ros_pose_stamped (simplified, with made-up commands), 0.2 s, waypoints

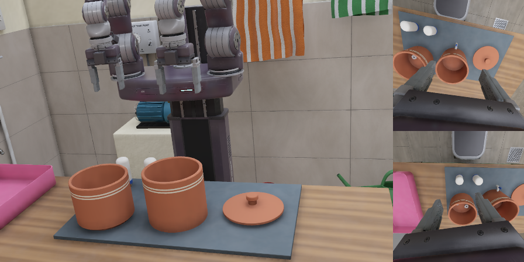R 331 -120 358, -1 0 -100, -20 98 0, 70. L 392 137 358, 0 0 -100, 0 100 0, 94. Base. Camera 1516 558 663, -89 -31 -34, -28 95 -11
right_pose: {position: {x: 0.3310, y: -0.1198, z: 0.3576}, orientation: {x: 0.100, y: -0.995, z: 0.000, w: 0.003}}
right_gripper: {position: 0.0700}
left_pose: {position: {x: 0.3920, y: 0.1368, z: 0.3583}, orientation: {x: 0.000, y: -1.000, z: 0.000, w: 0.000}}
left_gripper: {position: 0.0940}
base: {forward: 0.0000, left: 0.0000, turn_left: 0.000}

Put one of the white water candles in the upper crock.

right_pose: {position: {x: 0.3342, y: -0.1189, z: 0.3128}, orientation: {x: 0.238, y: -0.971, z: 0.000, w: 0.003}}
left_pose: {position: {x: 0.3926, y: 0.1468, z: 0.3585}, orientation: {x: 0.000, y: -1.000, z: 0.000, w: 0.000}}
